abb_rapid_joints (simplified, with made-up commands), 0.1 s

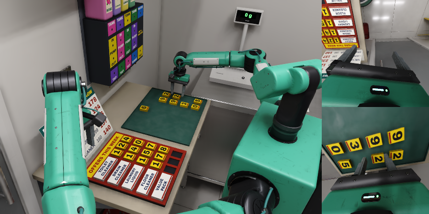R joints 109 60 -117 81 -79 81 -82, 637 -490 951, 0 0 -100, 98 18 0, 53. L joints 128 59 -99 99 -67 109 -137, 520 358 1211, 0 0 -100, 0 100 0, 110. Torso joints 595. Camera 65 701 1730, 41 -72 -56, -85 -52 5
T_ROB_R: MoveAbsJ [108.6,59.8,-116.7,81.2,-79.1,80.7,-82.2], v10, fine, tool0;
T_ROB_R: g_MoveTo 52.8;
T_ROB_L: MoveAbsJ [127.8,58.6,-99.3,99.1,-66.6,109.4,-137.0], v10, fine, tool0;
T_ROB_L: g_MoveTo 110.0;
Set_torso [594.6];

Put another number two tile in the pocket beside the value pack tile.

T_ROB_R: MoveAbsJ [107.7,59.5,-116.4,78.1,-79.1,80.6,-84.8], v150, fine, tool0;
